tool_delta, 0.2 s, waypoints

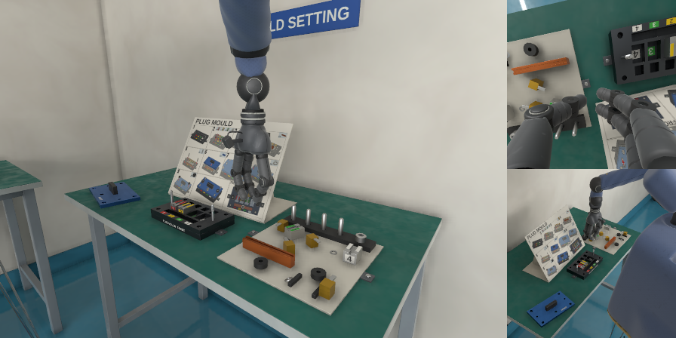R -3 251 705, -1 100 0, -58 -1 81, 15, tips 0 -19 176, 15 18 178, -15 18 178. Base. Camera 1136, 0 26 97, 100 1 0

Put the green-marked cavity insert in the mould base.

R467449501501499501499t500501501i500500500m500499500 B500501500
